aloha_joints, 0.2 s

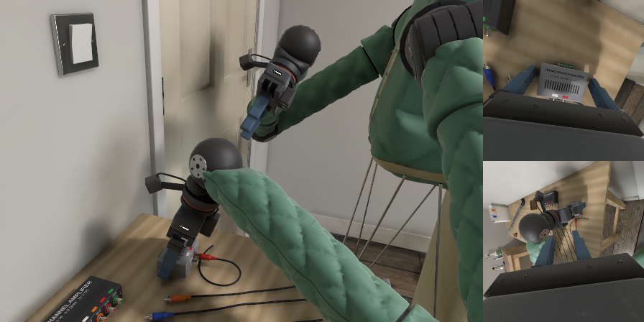R joints 51 -3 -70 129 -147 95 -82, 411 334 236, 29 66 -69, 21 -75 -63, 34. L joints -22 50 15 137 -136 91 33, 496 481 23, 36 5 -93, 13 -99 0, 102. Torso joints 658. Camera 223 994 473, 26 -88 -41, -95 -31 5
[-0.376, 0.879, 0.269, 2.391, -2.377, 1.592, 0.581, 0.93, 0.892, -0.057, -1.223, 2.258, -2.570, 1.653, -1.439, 0.31, 0.658]

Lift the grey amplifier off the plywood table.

[-0.374, 0.880, 0.269, 2.390, -2.374, 1.593, 0.581, 0.56, 0.893, -0.057, -1.223, 2.258, -2.570, 1.653, -1.439, 0.31, 0.658]
